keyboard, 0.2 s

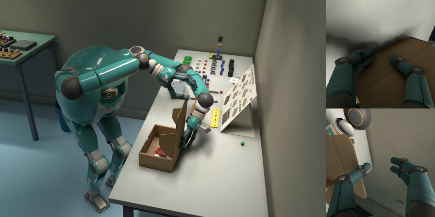R 132 608 1100, 85 46 -25, 44 -89 -12, 45, tips 0 -32 145, 12 30 147, -12 31 147. L 128 899 1108, -39 84 -37, -42 -53 -74, 40, tips 0 29 146, 12 -28 147, -12 -28 147. Base. Camera 943, 2 53 85, 100 -3 0

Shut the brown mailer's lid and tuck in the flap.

R> d3 f3 s1
